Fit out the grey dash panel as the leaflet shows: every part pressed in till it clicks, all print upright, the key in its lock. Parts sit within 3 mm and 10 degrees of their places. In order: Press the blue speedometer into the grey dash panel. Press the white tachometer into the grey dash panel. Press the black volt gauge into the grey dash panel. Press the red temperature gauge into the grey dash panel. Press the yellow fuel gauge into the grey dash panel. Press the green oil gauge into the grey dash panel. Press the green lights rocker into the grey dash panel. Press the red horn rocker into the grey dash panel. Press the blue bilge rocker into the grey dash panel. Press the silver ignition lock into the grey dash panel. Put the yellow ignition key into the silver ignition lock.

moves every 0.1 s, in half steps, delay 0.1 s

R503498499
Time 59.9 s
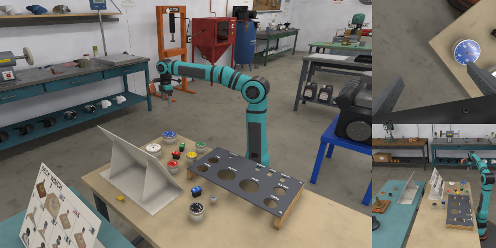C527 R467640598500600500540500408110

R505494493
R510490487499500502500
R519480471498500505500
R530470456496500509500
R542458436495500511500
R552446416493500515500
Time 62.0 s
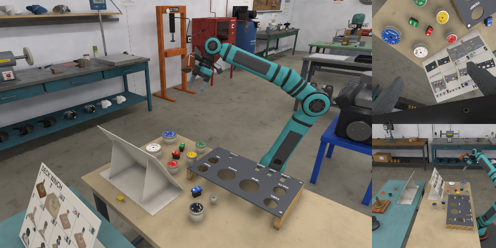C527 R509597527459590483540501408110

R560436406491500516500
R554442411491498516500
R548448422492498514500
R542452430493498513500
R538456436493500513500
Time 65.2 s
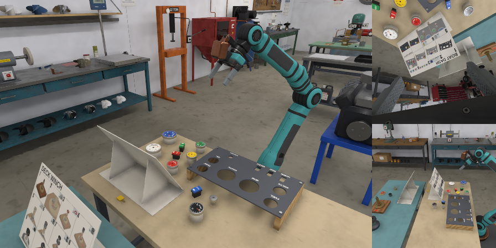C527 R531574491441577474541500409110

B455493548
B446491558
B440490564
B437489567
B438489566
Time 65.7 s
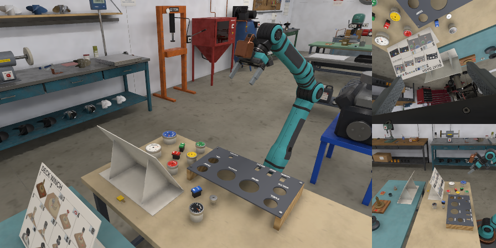C527 R560574491447577464557500418110

B442490562
B449492555
B459494545
B471496531
B485498516
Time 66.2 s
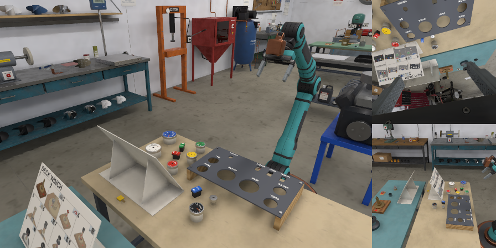C527 R592573499455576453573500431110

hold
hold
hold
hold
R493492504
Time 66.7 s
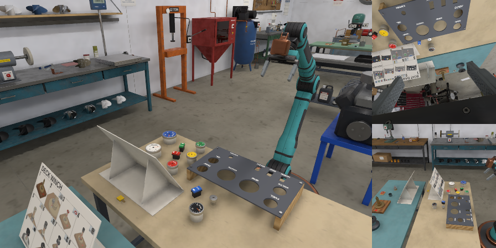C527 R596574500457577452575500433110

R484486506500502500500
R466486517500504500500
R450488526499506501500
R436494534499508501500
R428496537499510501500
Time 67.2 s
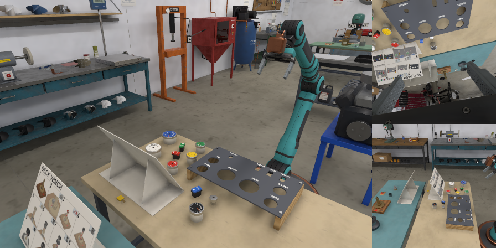C527 R591572502456576453574500432110

R424500539500512503500
R416502546500514503500
R408504550500516503500
R398506555499516501500
R388510558500518503500
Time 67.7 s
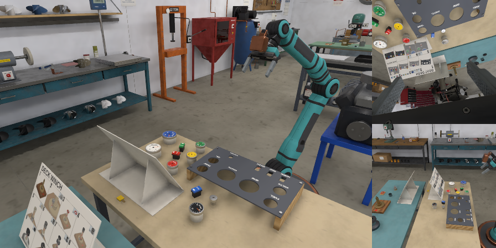C527 R574572511451575456567500426110

R381514564500522503500
R377516567500524503500
R378520567499524504500
R378526568499524504500
R381530568499524504500
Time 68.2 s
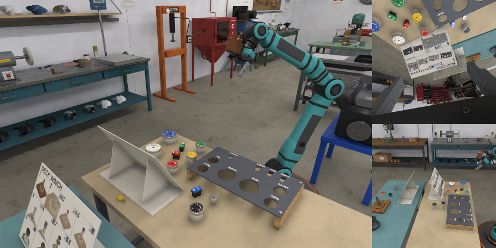C527 R548575525444574463555500417110

R381536568500526504500
R382540567500526504500
R386546565500526504500
R386550564498526504500
R391558563498528504500
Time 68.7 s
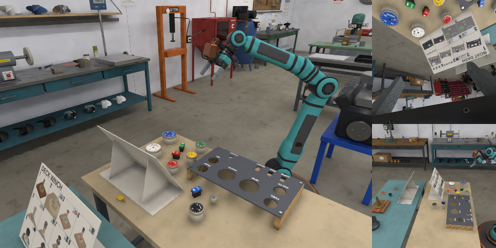C527 R521583539436572473539500408110

R394564561500528504500
R399572558500526506500
R404578554500526506500
R409588553499526506500
R417592549501526504500
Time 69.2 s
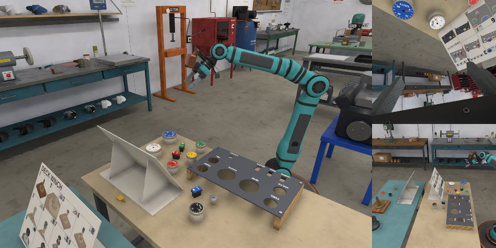C527 R498598553430570486520500402110

R424600545501526504500
R431606540502524504500
R437612537500524504500
R445618534500524504500
R454622530500524504500
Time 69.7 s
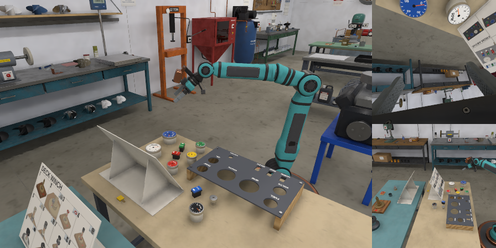C527 R480621563427568499501500400110

R463626523502522504500
R471626520502520504500
R476628517502520504500
R482628513501518504500
R489622508501516504500
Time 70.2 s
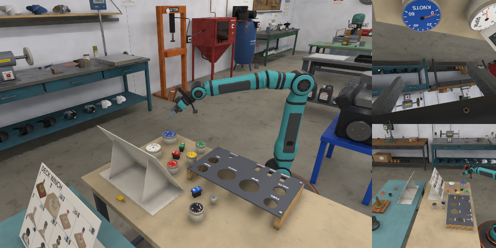C527 R471649569426566513483500401110

R495608507500514502500
R499586504500510502500
R501560504500508502500
R502538501
hold
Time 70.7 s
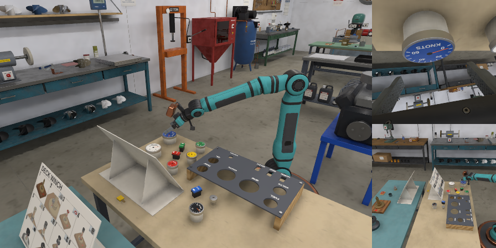C527 R469672570426565520474500403110

hold
hold
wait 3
R504494501
hold
hold
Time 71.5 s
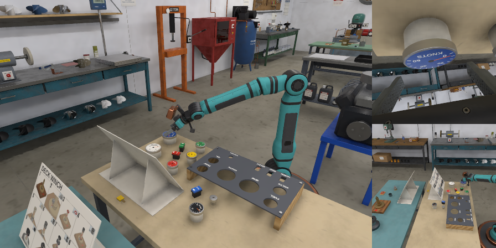C527 R469674570427565521473500404110

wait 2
R502500499
R502504499
R502512499
R504518499
R504522499
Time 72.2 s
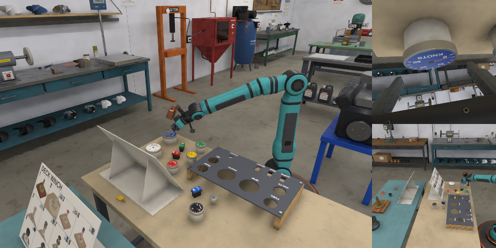C527 R469675570427565521473500404110

R504522501
R502518501
R502512501
hold
hold
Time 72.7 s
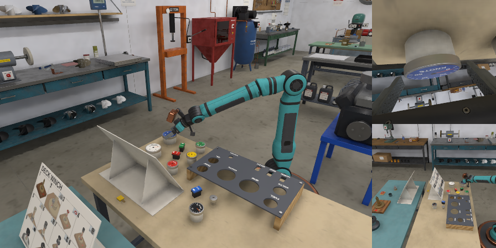C527 R469680570427565521473500404110

hold
R502496499500500500460
R502496499500500500460
R502498499500500500460
R502498501500500500490
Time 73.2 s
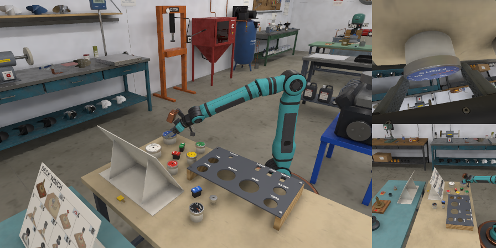C527 R469680570427565521473500404091

R502498501500500500490
R502498501500500500490
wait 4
R502488499
R504476499
R508452492500496500500
R515432481500490500500
R529418457501484502500
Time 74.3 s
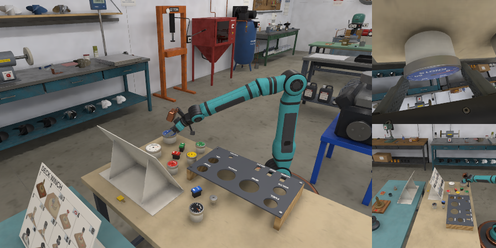C527 R469677570427565520473500404090

R545418433499476502500
R559430410499472502500
R570444399500468500500
R575460388500464500500
R577470386500462500500
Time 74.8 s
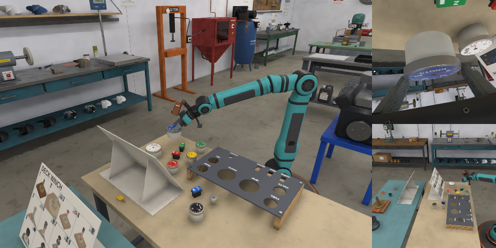C527 R479662555424565508490500400090

R577478383498460500500
R580484383498460500500
R579488382498458500500
R581492382500458500500
R581496382500456500500
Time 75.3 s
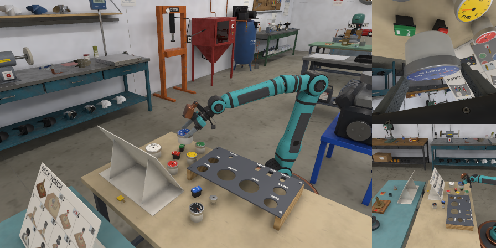C527 R496657529425565485520500402090

R582496381498458499500
R582498382498458499500
R583498383498458499500
R583498385500458500500
R583498384498460499500
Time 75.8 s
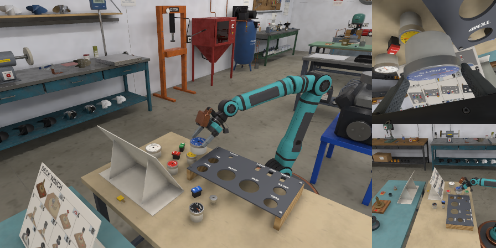C527 R513657502434565462550501413090

R583496385498462499500
R583498385498464499500
R581498388500466500500
R578502393500468500500
R568506406499474499500
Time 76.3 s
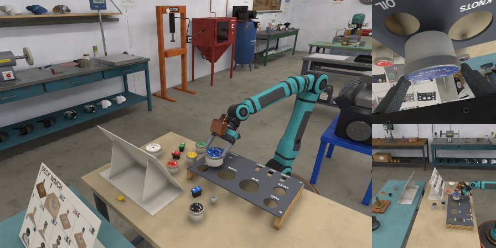C527 R531657477447565446572501431090

R556510424499480498500
R536516453497488500500
R520520477
hold
R503506500500498500500
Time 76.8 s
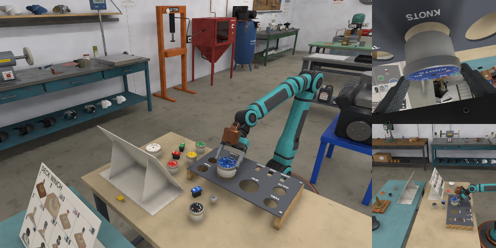C527 R542660461455565438581500441090

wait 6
R501498502
hold
hold
hold
hold
R501500502
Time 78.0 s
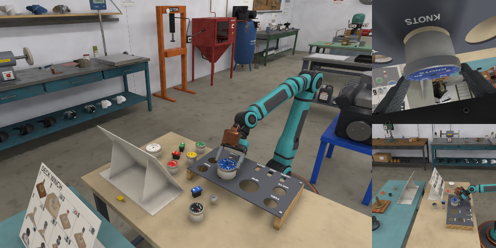C527 R542661461456565438581500442090

R500502503
R500506503
R501508502
R502510503
R502510503
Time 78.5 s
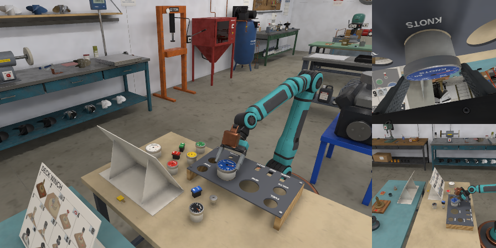C527 R542663461456565438581500442090

R501510502
R501510502
R501510502
R501510502
R503510500
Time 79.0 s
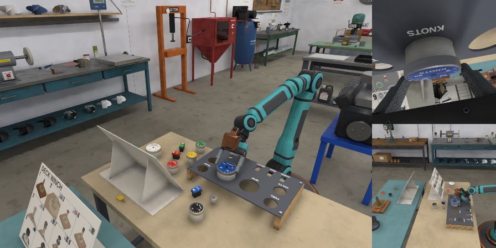C527 R542666462456565438581500442090

R503512500
R501512502
R501512502
R501510502
R501510502
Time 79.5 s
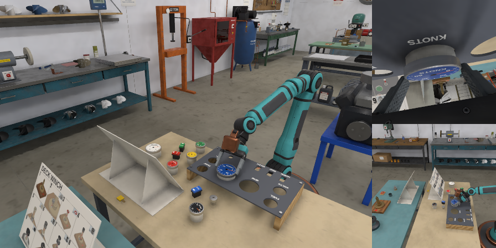C527 R542670461456565438581500442090

R501510502
R501510502
R501510502
R501510502
R501510502
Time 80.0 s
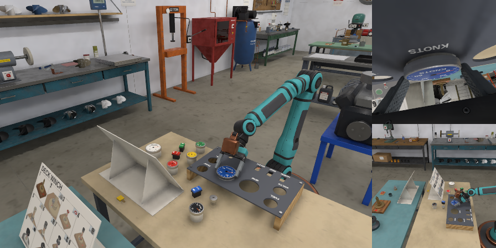C527 R542672461456565438581500442090

R501510502
R501514502
R501518502
R501498502500500500500
R501496502
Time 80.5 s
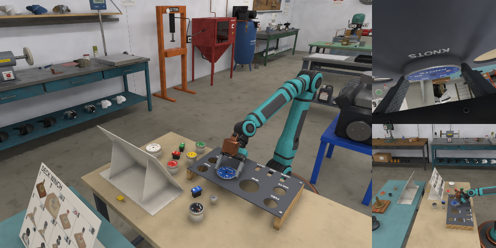C527 R542673461455563437581501442091

hold
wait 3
R501496502502500499500
hold
R501494502
hold
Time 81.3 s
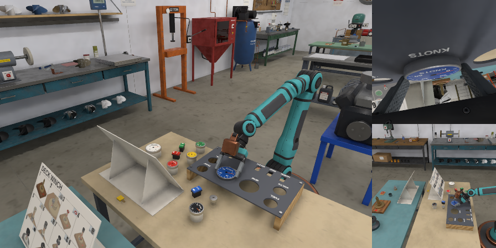C527 R542673461456565438581500442090

hold
R501496502
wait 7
R501498502500500500511
hold
hold
hold
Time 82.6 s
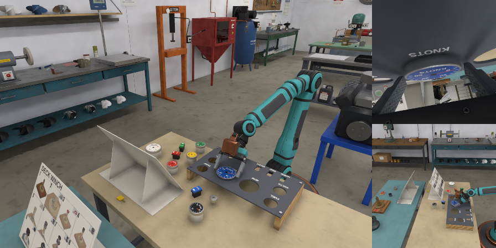C527 R542673461456565438581500442101

R501496502
R501486502
R498474504
R485462513
R467458526500502500503
R439464546
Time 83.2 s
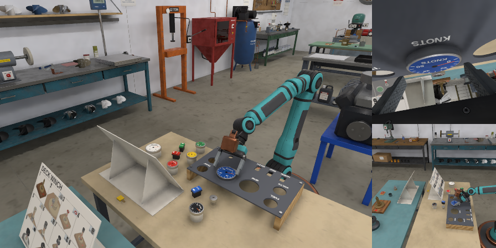C527 R541669463456565438582500442101

R418474561
R402484573498502501500
R397490577498502501505
R394494579
R395496579500504500500
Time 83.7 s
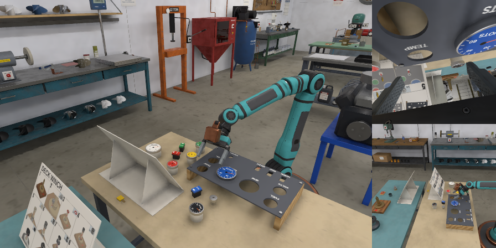C527 R521664477455565438581500441109

R395498579
R396500579
R396498578
R395498576500504503500
R396498578
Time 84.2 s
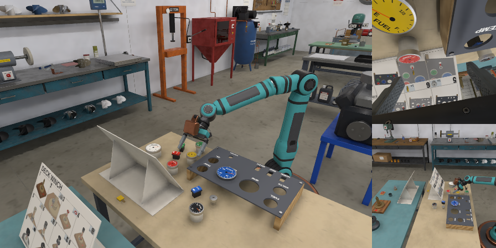C527 R497664494455565439580499440109

R396498578
R396498577
R396498578501504502500
R396500578
R398504577
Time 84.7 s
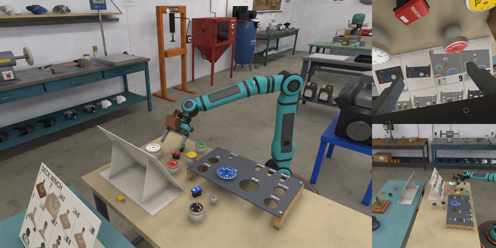C527 R473665511453564439579500438109

R399512575500502500500
R407522569
R424532558
R447538542
R469534525500502503500
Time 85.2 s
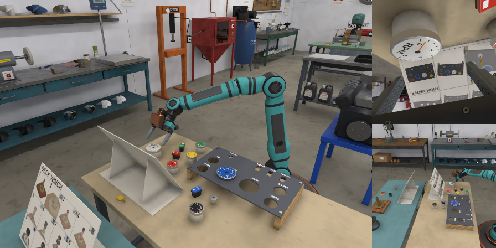C527 R452669527453564440578499438109

R486526511
R498514504
hold
hold
hold
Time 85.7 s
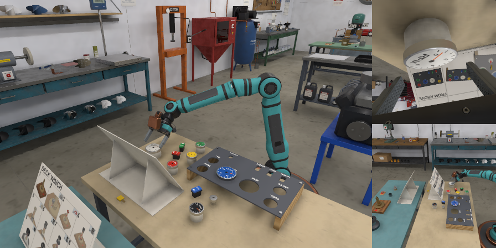C527 R449674529451564440578500437109

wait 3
R502496499
hold
hold
R503496500
hold
hold
R503500500
R503504500
R503510500
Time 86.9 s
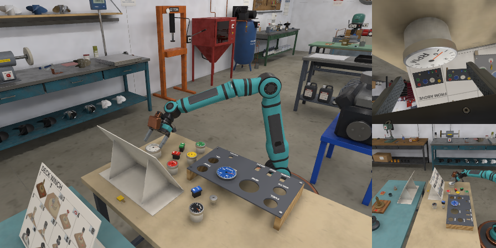C527 R449674529451564440578500437109

R506516501
R506522501
R503522500
R503518500
R503510500
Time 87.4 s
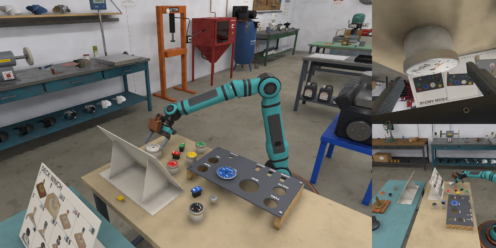C527 R450678529451564440578500437109

R503504500
hold
R503498500500500500460
R503496500500500500460
R503496500500500500460
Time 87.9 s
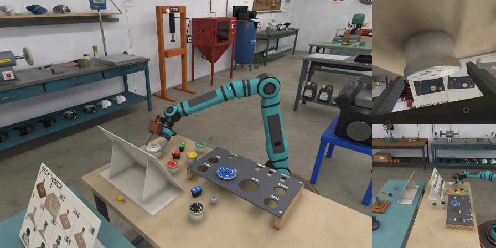C527 R450680529451564440578500437103

R503496500500500500490
R503496500500500500490
R503496500500500500490
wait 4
R503486500
R503474500
R507450497500502500500
R515430490500504500500
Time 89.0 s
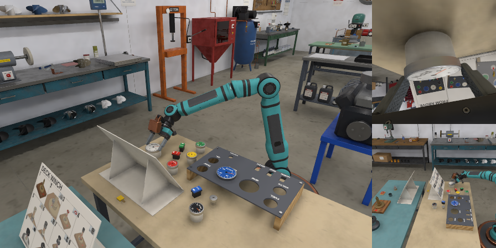C527 R450679529452564440578500437091

R535410477500508500500
R555404460500512503500
R577414442500514503500
R590428433499514501500
R599446427500514500500
